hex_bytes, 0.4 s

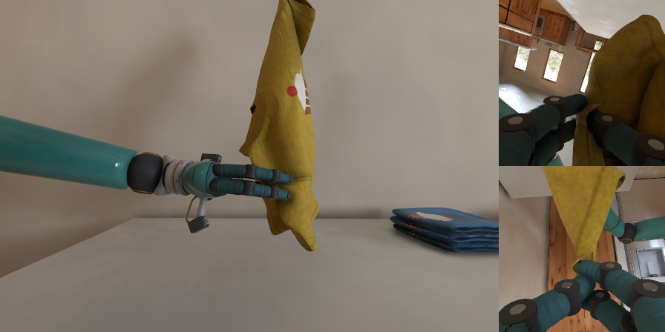R 72 -331 363, -80 60 1, -2 -1 -100, 0, tips 0 2 143, 12 5 147, -12 -5 144. L 44 31 293, 96 8 -27, 24 25 94, 0, tips 0 7 146, 12 -4 147, -12 -5 147. Base. Head 0 0. Camera 990, 0 0 100, 100 0 0

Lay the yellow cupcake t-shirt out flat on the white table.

8687FB7CC800800800FFF8008008008008008008008008007AE7C77487B38AE822FFF800800800800800800800800800800800800800800
